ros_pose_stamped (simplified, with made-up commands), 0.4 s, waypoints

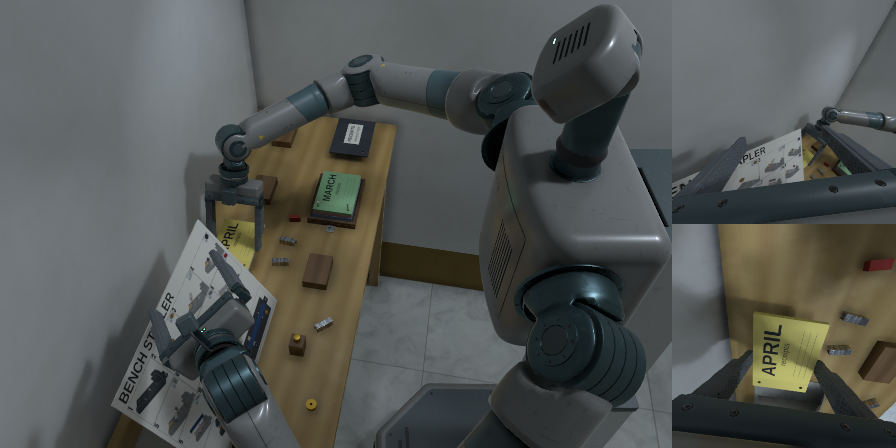R 642 -331 69, 6 34 -94, -98 18 0, 104. L 635 31 385, 46 -84 -30, -72 -55 43, 128. Base. Camera 369 611 1203, 2 -66 -75, -100 -2 -1
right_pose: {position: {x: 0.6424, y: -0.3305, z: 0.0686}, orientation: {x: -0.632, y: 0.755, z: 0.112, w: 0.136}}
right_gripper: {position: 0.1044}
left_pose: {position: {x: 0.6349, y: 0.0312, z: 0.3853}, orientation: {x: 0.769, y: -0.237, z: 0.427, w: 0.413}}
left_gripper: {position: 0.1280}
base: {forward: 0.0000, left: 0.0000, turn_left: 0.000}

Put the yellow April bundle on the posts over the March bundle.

right_pose: {position: {x: 0.5735, y: -0.3856, z: 0.1056}, orientation: {x: -0.632, y: 0.754, z: 0.113, w: 0.136}}
right_gripper: {position: 0.1000}
left_pose: {position: {x: 0.6340, y: 0.0314, z: 0.3858}, orientation: {x: 0.769, y: -0.237, z: 0.428, w: 0.412}}
base: {forward: 0.0002, left: 0.0000, turn_left: 0.000}
